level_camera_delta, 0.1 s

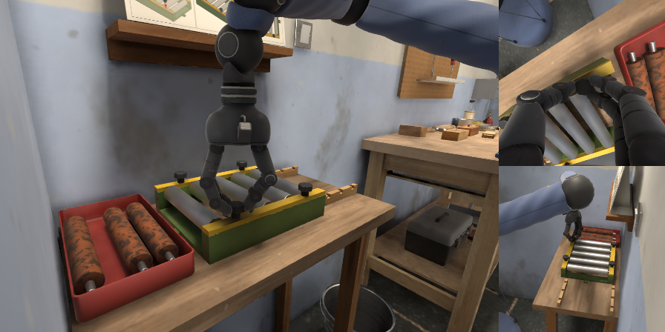R -19 197 446, -1 100 0, -99 -1 -10, 19, tips 0 -21 176, 15 21 178, -15 20 177. Base. Camera 298, 1 27 96, 100 -2 0

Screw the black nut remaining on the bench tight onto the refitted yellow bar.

R496500500500493500501t500499500i500501500m500501500 B500500500
